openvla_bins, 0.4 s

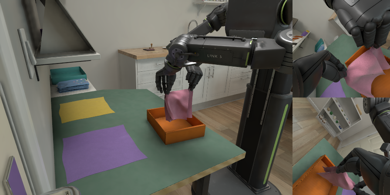R 187 -39 766, -22 93 29, 32 35 -88, 0, tips 12 34 106, 14 44 106, 5 38 54, -8 36 47, -18 35 43. L 82 -26 738, -6 94 35, 33 35 -88, 0, tips 13 -30 104, 18 -39 105, 6 -40 105, -11 -38 102, -23 -40 92. Base. Camera 435, -1 -93 -37

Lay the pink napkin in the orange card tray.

131 158 129 129 130 122 0 128 128 128 128 128 128 128 128 128 128 128 128 128 128 128 132 158 129 124 124 139 0 128 128 128 128 128 128 128 128 128 128 128 128 128 128 128 128 128 128
